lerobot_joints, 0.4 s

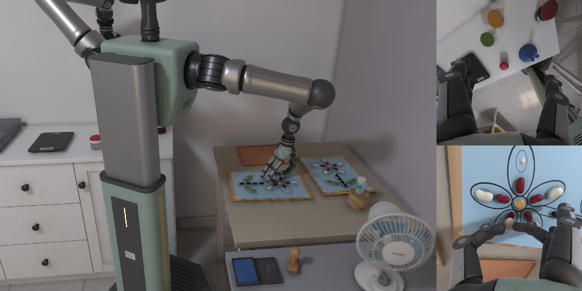R joints 63 77 -94 107 -64 -9 -23, 357 -427 35, -8 6 -100, -77 64 10, 10, tips 0 -15 129, 23 86 141, 0 13 131, -23 83 143. L joints 13 134 -5 126 -70 41 -144, 341 443 427, 0 0 -100, 0 -100 0, 126, tips 0 76 145, 23 -74 147, 0 -74 147, -23 -74 147. Torso joints 775. Base. Camera -990 -733 839, 82 37 -44, 42 -91 1
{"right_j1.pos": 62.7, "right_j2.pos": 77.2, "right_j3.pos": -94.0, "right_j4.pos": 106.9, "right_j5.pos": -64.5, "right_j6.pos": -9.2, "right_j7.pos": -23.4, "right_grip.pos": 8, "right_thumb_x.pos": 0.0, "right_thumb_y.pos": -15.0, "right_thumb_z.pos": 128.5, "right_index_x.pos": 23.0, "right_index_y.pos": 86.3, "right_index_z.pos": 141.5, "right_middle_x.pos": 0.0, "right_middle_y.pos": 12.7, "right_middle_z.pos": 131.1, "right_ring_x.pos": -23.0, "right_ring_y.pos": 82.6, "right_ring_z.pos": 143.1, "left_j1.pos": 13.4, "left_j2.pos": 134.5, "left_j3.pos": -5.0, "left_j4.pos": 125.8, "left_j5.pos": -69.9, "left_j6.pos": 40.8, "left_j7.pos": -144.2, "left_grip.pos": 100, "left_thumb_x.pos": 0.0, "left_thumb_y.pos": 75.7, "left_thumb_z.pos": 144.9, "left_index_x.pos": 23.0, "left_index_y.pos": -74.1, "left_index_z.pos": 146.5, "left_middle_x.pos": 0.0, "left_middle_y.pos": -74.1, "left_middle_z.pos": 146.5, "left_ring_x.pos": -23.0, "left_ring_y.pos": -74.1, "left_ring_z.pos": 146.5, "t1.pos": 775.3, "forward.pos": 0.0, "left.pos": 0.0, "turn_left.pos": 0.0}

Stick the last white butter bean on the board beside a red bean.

{"right_j1.pos": 57.7, "right_j2.pos": 88.5, "right_j3.pos": -95.6, "right_j4.pos": 111.5, "right_j5.pos": -57.5, "right_j6.pos": -9.0, "right_j7.pos": -28.1, "right_grip.pos": 0, "right_thumb_x.pos": 0.0, "right_thumb_y.pos": -13.0, "right_thumb_z.pos": 127.6, "right_index_x.pos": 23.0, "right_index_y.pos": 86.2, "right_index_z.pos": 141.6, "right_middle_x.pos": 0.0, "right_middle_y.pos": 8.0, "right_middle_z.pos": 127.6, "right_ring_x.pos": -23.0, "right_ring_y.pos": 82.6, "right_ring_z.pos": 143.4, "left_j1.pos": 13.1, "left_j2.pos": 134.5, "left_j3.pos": -4.9, "left_j4.pos": 125.6, "left_j5.pos": -69.8, "left_j6.pos": 40.8, "left_j7.pos": -144.2, "left_grip.pos": 100, "left_thumb_x.pos": 0.0, "left_thumb_y.pos": 75.7, "left_thumb_z.pos": 144.9, "left_index_x.pos": 23.0, "left_index_y.pos": -74.1, "left_index_z.pos": 146.5, "left_middle_x.pos": 0.0, "left_middle_y.pos": -74.1, "left_middle_z.pos": 146.5, "left_ring_x.pos": -23.0, "left_ring_y.pos": -74.1, "left_ring_z.pos": 146.5, "t1.pos": 775.3, "forward.pos": 0.0, "left.pos": 0.0, "turn_left.pos": 0.0}
